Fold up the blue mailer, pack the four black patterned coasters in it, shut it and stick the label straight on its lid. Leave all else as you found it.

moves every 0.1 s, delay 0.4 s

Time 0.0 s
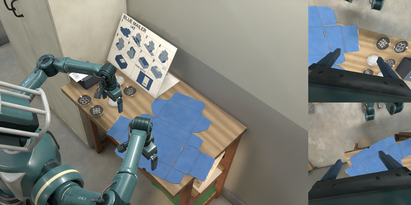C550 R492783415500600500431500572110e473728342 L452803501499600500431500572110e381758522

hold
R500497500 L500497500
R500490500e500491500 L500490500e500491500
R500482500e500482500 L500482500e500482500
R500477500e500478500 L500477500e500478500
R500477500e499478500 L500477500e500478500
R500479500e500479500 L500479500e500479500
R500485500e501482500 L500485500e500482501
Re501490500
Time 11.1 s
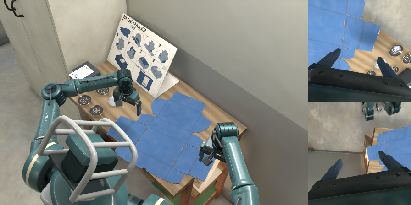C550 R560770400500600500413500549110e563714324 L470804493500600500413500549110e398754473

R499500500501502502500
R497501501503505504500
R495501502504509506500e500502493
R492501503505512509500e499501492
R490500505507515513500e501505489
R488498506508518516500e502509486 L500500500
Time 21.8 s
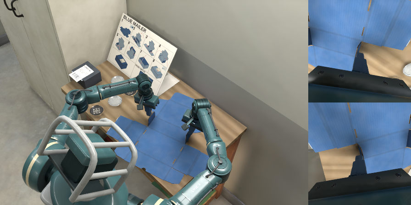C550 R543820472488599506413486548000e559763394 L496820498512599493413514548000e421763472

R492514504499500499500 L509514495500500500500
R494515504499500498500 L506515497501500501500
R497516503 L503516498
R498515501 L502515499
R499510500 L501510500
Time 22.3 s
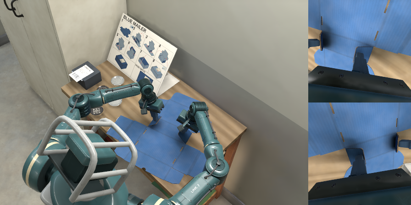C550 R535826476477597512416474547000e558768395 L504825494522597487415525547000e424768471

R501502500 L499502501
R508491496500500499500 L492491504501500501500
R515479491 L485479508e487485506
R521469486499500498500 L477469511501500502500
R524465480498500497500 L471465511501500503500
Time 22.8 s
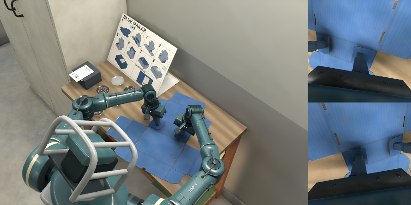C550 R533833477479597512415476547000e555772397 L506832493521597488415524547000e426772469

R519473468497500496500e523481473 L464473500502500504500
R512484457497500495500 L458483488503500505500
R505492450496500494500 L454491479503500506500e456489504
R501497448496500494500 L455496475503500507500
R497503448496500495500 L457502471503500507500
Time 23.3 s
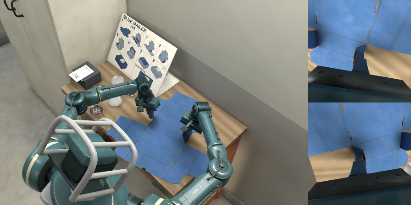C550 R543819470483598510414480548000e565763388 L494819497517598490414520547000e414764473

R493507449496500495500 L460506467502500506500
R488511450496500496500 L464510464502500505500
R485514452497500497500 L467514463502500504500
R485517458497500497500 L472517466501500504500e478503495
R487519466498500497500 L477518471501500503500e485502496
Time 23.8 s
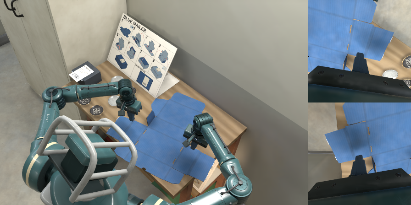C550 R545816445493600505413491548000e574760371 L472815485507600496413508548000e395760473

R492519479e502504490 L486519482
R497517491499500500500 L495517493
R499510498 L499510498
hold
L500500500
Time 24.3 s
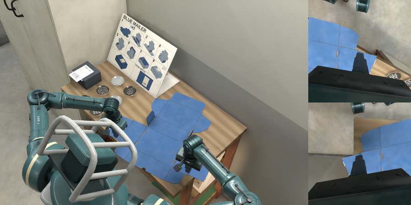C550 R538825420501600501413500549000e579763356 L455824466500600500412500548000e380762470

hold
R500502501 L500502501
R499512501 L500512501
R498522500 L499521501
R499520500 L500519501500501500500
R499513500 L501511500
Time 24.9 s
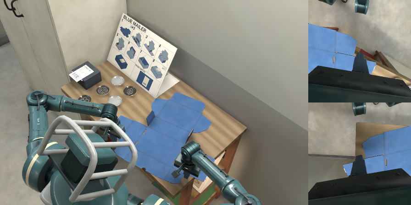C550 R538828418500600500413500549000e579764356 L454827465500600500412500548000e380763470

R497506501 L503504498
R495504502 L504501497
R493504503 L505500498
R492503504 L504500498
R493503503 L503500499
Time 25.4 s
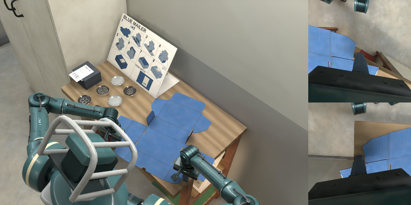C550 R537836419501600500413500549000e578767357 L454835465500600500413500549000e381767470

R496502502
R495498502 L501496500
R495493502 L502491500
R495486503 L504486498
R494481504 L506483495
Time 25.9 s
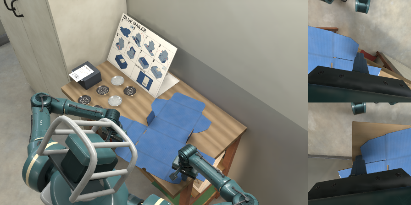C550 R536836419501600500413501549000e578767359 L456835464499600500413499549000e383767471

R491480505 L509481494
R488481506 L511481493
R485482508 L514484491
R483485509 L516486490499500499500
R482489510502500504500e496494512 L517489490497500497500
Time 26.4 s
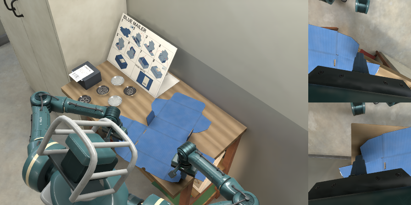C550 R534830420501600499413501549000e578765361 L457829464499600501413499549000e384764471

R481493510503500506500 L518493489496500494500
R481495511504500507500 L519496489496500493500
R481497511505500508500 L519499489496500492500
R481500511505500509500 L519503489495500492500
R481503511505500509500 L519506489495501492500
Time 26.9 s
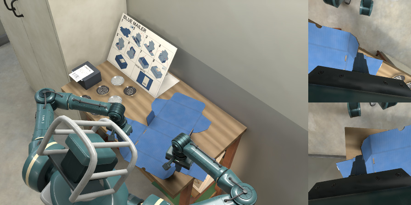C550 R526821424498600501413498549000e576762367 L464820460502600498413502548000e390762473

R483507510504500508500 L518510490495501492500
R485509509504500507500 L516513491496500492500
R487511508503500505500 L512515493
R489513507 L509516494499500499500
R492515505500500499500 L508516495500500501500
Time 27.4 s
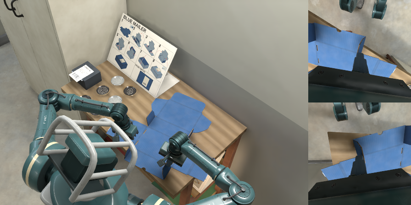C550 R516821430483598510415480548000e575766369 L475820454516598490414519548000e392765473

R494515504499500498500 L506516496501500502500e510503501
R497515502 L504516498
R498515501 L502514499
R499510500 L501510500
R501502499 L499503501
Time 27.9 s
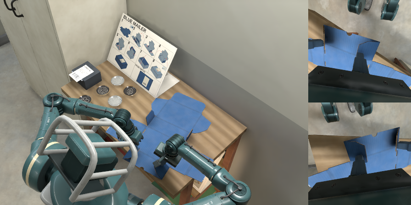C550 R510828434478597512416475547000e573770373 L481827450521597487415525547000e397770473

R507491496e504491494 L493491504
R514481492499500499500 L486480508501500501500
R521472488499500498500 L479471512501500502500
R526468487499500498500 L475468516501500502500
R534472488498500497500 L472473523502500503500
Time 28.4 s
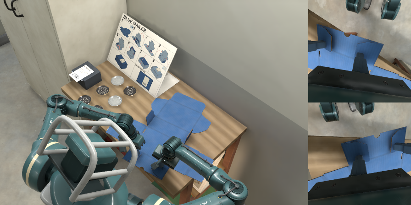C550 R509832434479597512415476548000e573771372 L481832450520597488415524547000e396771473

R541480490497500495500 L470481531503500505500
R546490493497500494500 L471490536503500506500
R548497496496500494500 L472496539503500506500e484491496
R550500498496500494500 L473500541503500507500
R549503499497500494500e502496490 L473503542503500507500
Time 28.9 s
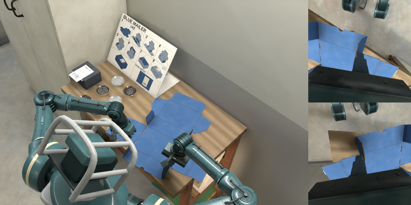C550 R525818428484598509415481548000e578763360 L468817459517598491414519548000e383763471

R548509501497500494500e501498493 L476509542503500505500
R546513504497500495500e500502499 L480514541503500504500
R540517505498500496500e500502500 L484518537503500504500
R532520504499500496500e499505503 L488519530503500504500
R519519503e499507504 L493519517
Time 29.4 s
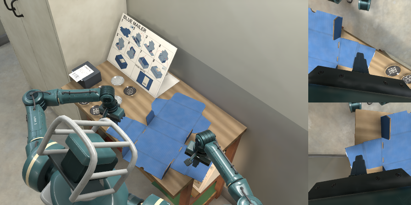C550 R551817426494600503413493549000e580761353 L453816482505600496413506549000e376761469

R508516502 L497516507
R502509501 L499509502
hold
hold
hold
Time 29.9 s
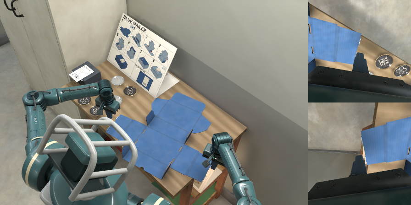C550 R568826428500600500413500549000e579763354 L446825497499600499413500549000e377762469

R495516498500501500500 L499512504500501500500
R492530497500503500500 L498523507500502500500
R494526498 L499522505
R497512500 L500513501
R497504502500500500500 L503505498
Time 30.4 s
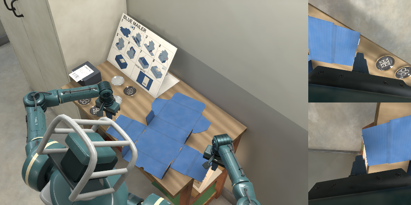C550 R568828428500600500413500549000e579764354 L446827497499600500413500549000e377763469

R495501503 L505501497
R495500503 L506501497
R497500502 L505500497
L504500497
L503498498
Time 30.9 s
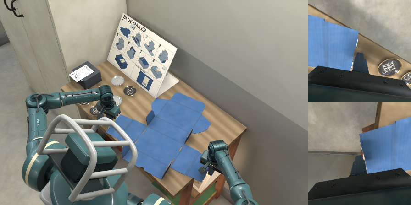C550 R565838428500600500414500551000e579768355 L446836499499600500414499551000e379767470

L503492498
R498500501 L504484498
L505479497
L506478496
L505484497
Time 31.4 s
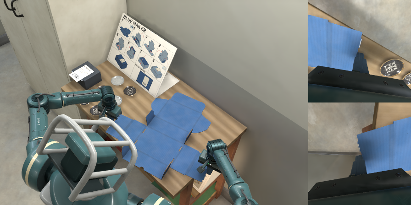C550 R564838428500600500414501551000e579768356 L447835498499600500414499551000e379766470

L503493499
L495500503
L489504507
L491514506
L497521502
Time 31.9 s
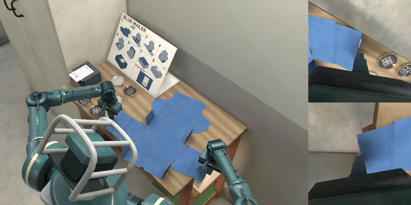C550 R565838428501600500414501551000e579768356 L448826497499600500414499551000e380764470

L499515500
hold
L500500500
hold
R500499500
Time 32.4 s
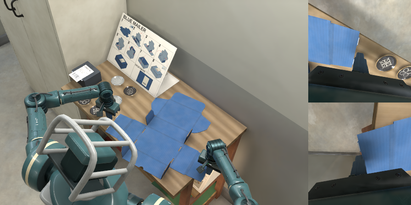C550 R564838428500600500414500551000e579768356 L445832499499600500414500551000e378766469

R503496498 L499502502
R505494497 L498504503500501500500
R504499498 L499507502
R501505500 L500508500
R497505501 L503506498
R495502502 L505502497
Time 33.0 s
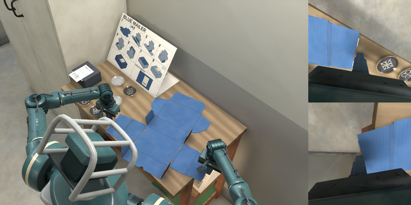C550 R565837428500600500414500551000e579768355 L445833500499600500414500551000e378767469

R495500503 L506501497
R497500503 L505500497
R498500502
L503498499
L504492498
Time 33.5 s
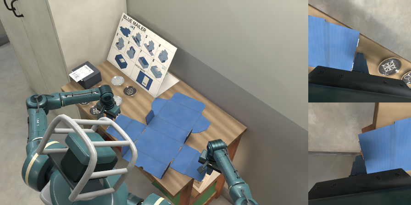C550 R564838428500600500414500551000e579769356 L446836499499600500414499551000e379768470

L505484497
L506479496e500490501
Re500497502 L506478496e501490502
L505485497e501492501
L503493499e500497500
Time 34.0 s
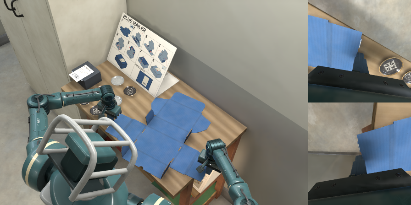C550 R564838428501600500414501551000e578769356 L447833499498600500414499551000e379767470

L495499503e497501499
L488504507e491501497
L490514506
L497520503
L500515500
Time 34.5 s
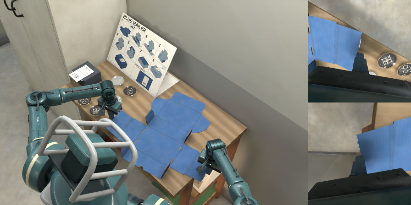C550 R564838429500600500414500551000e579767357 L448826498499600500414499552000e379764470

hold
hold
hold
L500504502
L500509502
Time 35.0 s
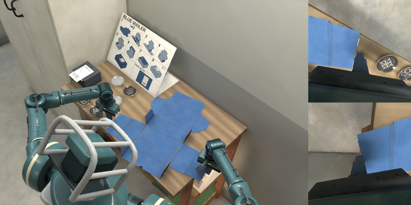C550 R563838429500600500414500551000e579768357 L445833500499600500414500551000e378766469

L500509501
L500506500
L502503499
L503502498
L505502497
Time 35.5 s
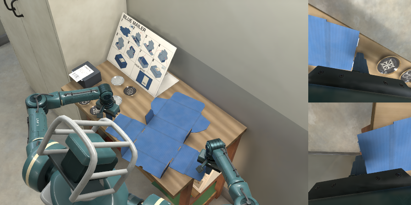C550 R563838429500600500414500551000e579768357 L445835500499600500414500551000e378767469

L507501496
L506501496
L504501497
L504501497
hold
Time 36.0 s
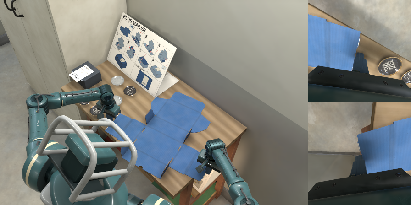C550 R563838429500600500414500551000e579768357 L446836500499600500414499551000e379767470

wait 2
L503498498
L503495498
L504490498
L504487497
L505483496
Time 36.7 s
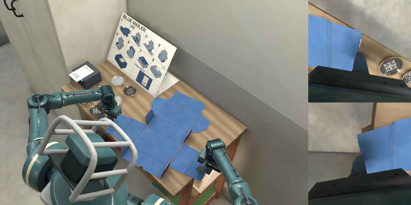C550 R564838429500600500414500551000e579768356 L446836499498600500414499551000e380767470

L507481496
L508482496
L509486495
L508489495e505493502
L507492496
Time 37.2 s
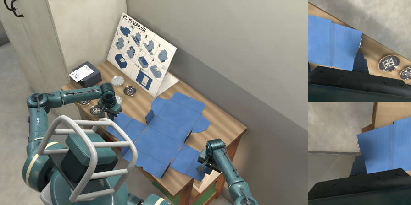C550 R564838428501600500414501551000e579768356 L447829498498600500414499551000e380765470

L505495497
hold
hold
hold
L504499497
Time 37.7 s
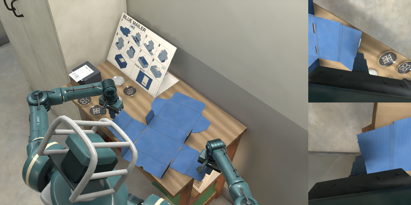C550 R564838428501600500414501551000e579768356 L450823497498600500414499551000e381762471

L505497496
hold
L500500499
L488508507
L477517514
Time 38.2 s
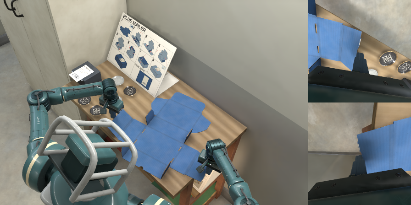C550 R564838428501600500414501551000e579768356 L451822497499600500414499551000e382762471

L481525511
L493526504
L500517501
hold
hold
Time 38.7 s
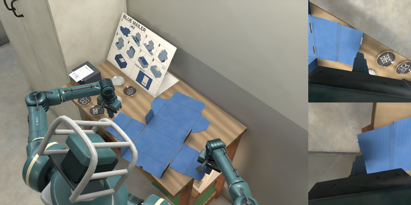C550 R563838429500600500414500551000e579768357 L445827500499600500414500551000e377765469

hold
hold
R499500501 L500505500
R497500501500501500500 L500509501
L502507499
R499500501 L504503497
